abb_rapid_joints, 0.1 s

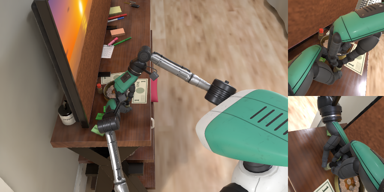R joints 106 6 -42 51 73 -88 -40, 714 9 55, 1 1 -100, 25 97 1, 3, tips 11 34 125, 19 60 126, 6 45 70, -10 42 61, -22 41 56. L joints 74 19 -28 90 54 -66 48, 714 11 23, -3 -75 -66, -100 4 0, 15, tips 14 -32 124, 23 -61 125, 5 -62 125, -10 -43 56, -22 -41 51. Torso joints 37. Camera 83 458 916, 51 -44 -74, -70 -72 -5
T_ROB_R: MoveAbsJ [106.1,5.7,-41.5,50.9,73.5,-88.0,-39.9], vmax, fine, tool0;
T_ROB_R: g_MoveTo 3.4;
T_ROB_R: Set_thumb [10.7,33.7,124.7];
T_ROB_R: Set_index [19.2,59.5,125.8];
T_ROB_R: Set_middle [6.4,44.6,70.3];
T_ROB_R: Set_ring [-9.8,42.3,61.2];
T_ROB_R: Set_little [-22.0,40.6,56.1];
T_ROB_L: MoveAbsJ [73.7,19.3,-27.6,90.0,54.3,-66.3,47.8], vmax, fine, tool0;
T_ROB_L: g_MoveTo 15.2;
T_ROB_L: Set_thumb [14.4,-31.6,124.2];
T_ROB_L: Set_index [23.3,-61.4,125.2];
T_ROB_L: Set_middle [5.2,-62.0,124.9];
T_ROB_L: Set_ring [-10.3,-43.0,55.8];
T_ROB_L: Set_little [-21.9,-41.5,51.1];
Set_torso [37.0];

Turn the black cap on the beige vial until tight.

T_ROB_R: g_MoveTo 0.0;
T_ROB_R: Set_thumb [19.3,47.9,120.0];
T_ROB_R: Set_index [18.4,45.9,120.8];
T_ROB_R: Set_middle [6.4,44.6,69.8];
T_ROB_R: Set_ring [-9.9,42.2,61.3];
T_ROB_R: Set_little [-21.7,40.7,55.8];
T_ROB_L: MoveAbsJ [73.7,19.3,-27.5,90.0,54.3,-66.2,47.8], vmax, fine, tool0;
T_ROB_L: g_MoveTo 0.3;
T_ROB_L: Set_thumb [16.8,-58.4,113.1];
T_ROB_L: Set_index [21.1,-46.8,119.6];
T_ROB_L: Set_middle [5.2,-50.0,119.6];
T_ROB_L: Set_ring [-10.6,-43.3,55.6];
T_ROB_L: Set_little [-21.2,-40.7,51.9];
